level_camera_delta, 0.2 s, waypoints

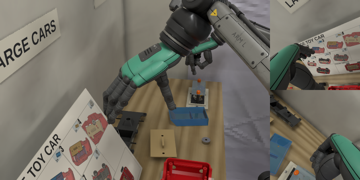R 210 505 1013, -12 99 -2, -99 -12 11, 0, tips 21 44 80, 17 47 124, 6 44 75, -10 40 66, -22 39 59. L 3 314 482, 0 100 0, 99 0 15, 96, tips 15 12 123, 21 -106 124, 4 -106 125, -13 -107 122, -28 -104 102. Base. Camera 654, -1 50 87, 100 3 0

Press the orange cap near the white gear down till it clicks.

R481480504502501490500t500500500i500498500m500500500r500500500l500500500 L500500500500500500500 B500500500
